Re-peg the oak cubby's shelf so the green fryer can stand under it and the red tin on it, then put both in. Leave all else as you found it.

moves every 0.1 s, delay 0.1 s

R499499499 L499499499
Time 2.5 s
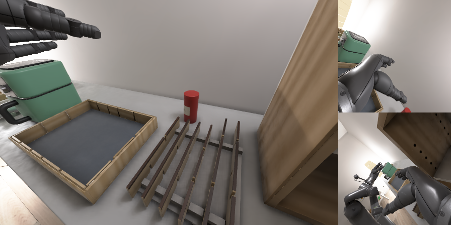C534 R539508251401506490490501599096t515488623i521606624m504606625r487607622l472604602e635559196 L463499310560516578575521438096t515512623i521394624m504394625r487393622l472396602e384530268 E509514

B498499499
B491495495
R500499498 B481489490
B472483484
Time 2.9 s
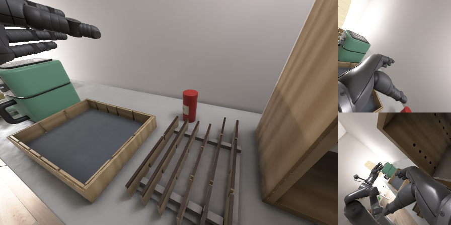C534 R539508251401506490490502599096t515488623i521606624m504606625r487607622l472604602e636559196 L463500310560516578575520437096t515512623i521394624m504394625r487393622l472396602e384530268 E509514

B463478479
B456474475
B449471472
B444468470
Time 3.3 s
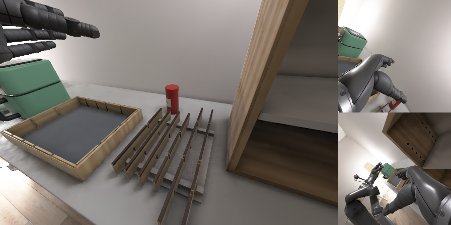C534 R539508251401506490490501599096t515488623i521606624m504606625r487607622l472604602e634559200 L463499309560516578575521438096t515512623i521394624m504394625r487393622l472396602e382530269 E509514

B440466467
B439465466
B438465465
B439466466
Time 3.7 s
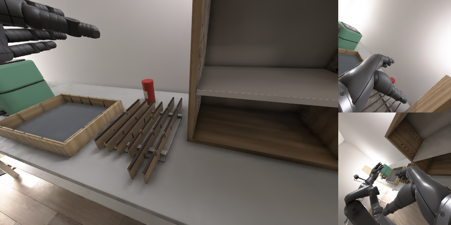C534 R539508251401506490490501599096t515488623i521606624m504606625r487607622l472604602e634559201 L463499310560516578575521438096t515512623i521394624m504394625r487393622l472396602e382530270 E509514

B442467468
B447470471
B452472474
B460477477
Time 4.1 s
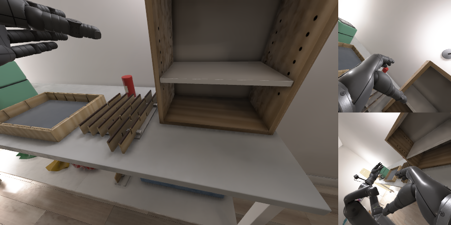C534 R539508252401506490490501599096t515488623i521606624m504606625r487607622l472604602e634559201 L463499310560516578575521438096t515512623i521394624m504394625r487393622l472396602e382530271 E509514

B467481481
B477486487
B486491492
hold
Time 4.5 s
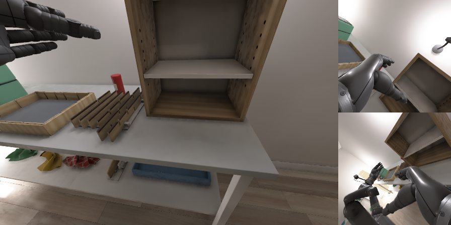C534 R539508252401506490490501600096t515488623i521606624m504606625r487607622l472604602e635559198 L463499310560516578575521438096t515512623i521394624m504394625r487393622l472396602e383531270 E509514

hold
hold
hold
hold
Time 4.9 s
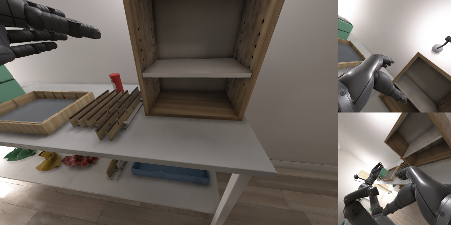C534 R539508251401506490490501599096t515488623i521606624m504606625r487607622l472604602e636559196 L463499310560516578575520438096t515512623i521394624m504394625r487393622l472396602e384530268 E509514

hold
hold
hold
hold
R499497498 L499497498
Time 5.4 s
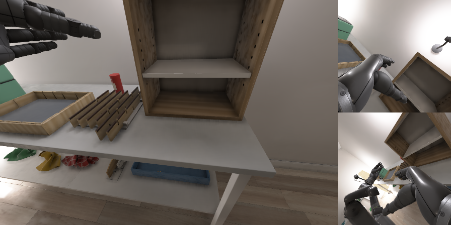C534 R539508251401506490490501599096t515488623i521606624m504606625r487607622l472604602e635559196 L463499310560516578575521438096t515512623i521394624m504394625r487393622l472396602e384530268 E509514

R499493497e500494498 L499492497e503499504
R499488496501500500500e499489496 L499487496501500500500e505497506
R499483496e499483494 L499482496e506493506
R499480497e499478492 L499479496e504489502
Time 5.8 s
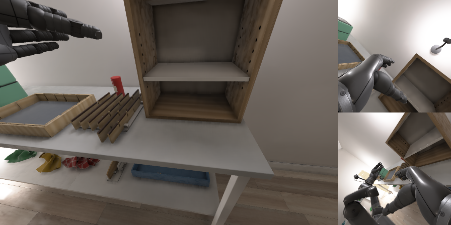C533 R539509253401506490490500600096t515488623i521606624m504606625r487607622l472604602e636560197 L464499311560515578575521438096t515512623i521394624m504394625r487393622l472396602e386533272 E509514

R499477498e499471489 L499476497e505487502
R500473499e498463483 L499473499e507486503
R500474499501500500500e498465484 L499474499e505486500
R499477499e498468486 L499478499501500500500e503486498
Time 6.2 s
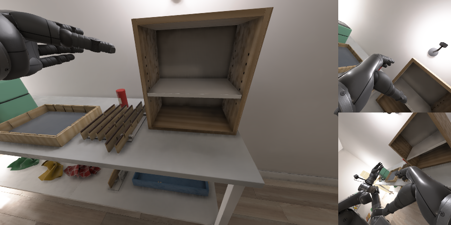C530 R541511260401506490490500600096t515488623i521606624m504606625r487607622l472604602e636561200 L465501318561515578575521437096t515512623i521394624m504394625r487393622l472396602e389540281 E509514

R499480499e498470487 L500480499e501486496
R499479499e498467485 L500480499e502485497
R499480499e497467485 L499480499e502485497
R499480499e497466484 L499480499e502486497
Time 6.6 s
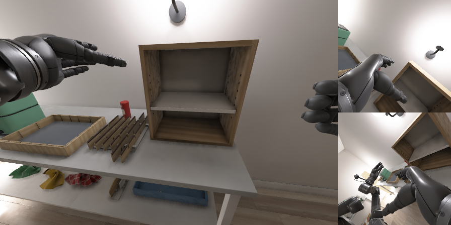C526 R542514267401506490490500600096t515488623i521606624m504606625r487607622l472604602e636559202 L466504326561515578575522437096t515512623i521394624m504394625r487393622l472396602e391545287 E509514

R499481500e497465485 L499480499e502485496
R500476500e496460483 L500477500e503483496
R500476500e496461486 L499477500e503483496
R499477500e497465489 L499478500e503484497
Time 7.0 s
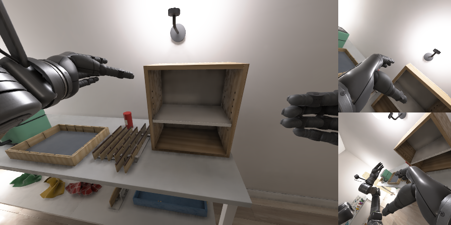C523 R543517274401506490490499600096t515488623i521606624m504606625r487607622l472604602e636557202 L467507333561515578575522437096t515512623i521394624m504394625r487393622l472396602e393551294 E509514

R499481500e498471492 L499481500e502485496
R500479501e498469492 L500479501e503483496
R500477501e498467493 L500477501e503482497
R499476501e498467494 L500477500e504482497
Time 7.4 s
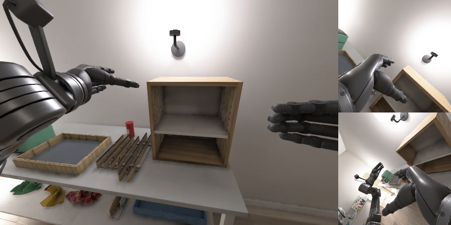C520 R544520281401506491490499600096t515488623i521606624m504606625r487607622l472604602e636555205 L468510340561515578575522437096t515512623i521394624m504394625r487393622l472396602e395555299 E509514

R499476501e498468495 L499477500e504483498
R499477501e498470495 L499478501e504484498
R500478501499500500500e498472496 L499479502499500499500e505485499
R500480501e499475497 L499480501e505485499
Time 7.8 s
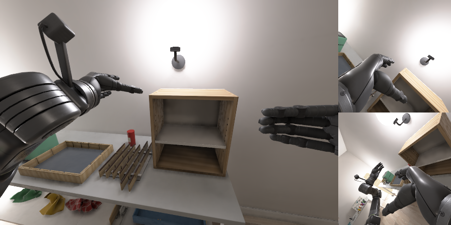C518 R545521286401506491491500600096t515488623i521606624m504606625r487607622l472604602e636552208 L469511345561515578575522437096t515512623i521394624m504394625r487393622l472396602e398559303 E509514

R500479501e499474497 L500479501e505485499
R499478501e499473497 L500478501e505484499
R499479501e499475498 L499480501e504485499
R499481501e499478498 L499482501e505488499
